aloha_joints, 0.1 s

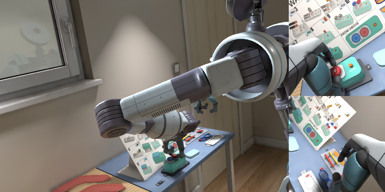R joints 13 51 -4 132 52 -75 6, 504 -281 181, 0 0 -100, 86 50 0, 21, tips 24 29 133, 25 86 135, 9 54 92. L joints 88 45 -116 132 16 -80 106, 483 99 68, 2 1 -100, -100 -3 -2, 18, tips 24 -30 133, 26 -84 135, 9 -54 89. Torso joints 533. Base. Camera -361 1078 740, 69 -68 -24, -72 -68 -14
[1.541, 0.789, -2.028, 2.304, 0.282, -1.399, 1.859, 0.15, 0.024, -0.030, 0.133, 0.026, -0.084, 0.135, 0.009, -0.054, 0.089, 0.232, 0.885, -0.065, 2.307, 0.910, -1.307, 0.100, 0.17, 0.024, 0.029, 0.133, 0.025, 0.086, 0.135, 0.009, 0.054, 0.092, 0.533, 0.000, 0.000, 0.000]

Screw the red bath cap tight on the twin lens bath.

[1.438, 0.668, -1.905, 2.254, 0.434, -1.776, 2.236, 0.14, 0.024, -0.032, 0.133, 0.025, -0.086, 0.135, 0.009, -0.054, 0.089, 0.230, 0.884, -0.065, 2.306, 0.910, -1.305, 0.099, 0.17, 0.024, 0.029, 0.133, 0.025, 0.086, 0.135, 0.009, 0.054, 0.093, 0.533, 0.000, 0.000, 0.000]
